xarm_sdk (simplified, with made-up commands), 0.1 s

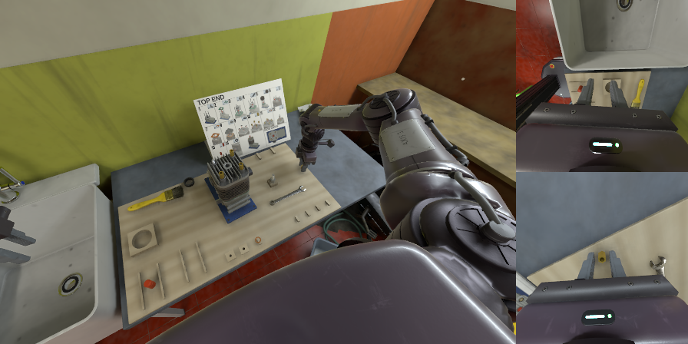R 525 -484 808, 0 1 -100, -93 37 0, 27. L 477 361 1053, 0 0 -100, 99 -12 0, 30. Base. Head -28 52. Camera 123 -36 1497, 54 -29 -79, -47 -88 0
right.set_servo_cartesian([525.2, -484.0, 808.3, 179.8, 0.3, -112.0])
right.set_gripper_position(206)
left.set_servo_cartesian([476.8, 361.1, 1053.1, -180.0, -0.2, 82.8])
left.set_gripper_position(231)
base.move(0.0, 0.0, 0.0)
head.move(-28.1, 52.0)

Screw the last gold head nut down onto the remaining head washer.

right.set_servo_cartesian([524.8, -483.5, 809.2, 179.8, 0.3, -112.0])
right.set_gripper_position(0)
left.set_servo_cartesian([476.9, 360.9, 1053.1, -180.0, -0.1, 82.8])
base.move(-0.2, 0.0, 0.0)
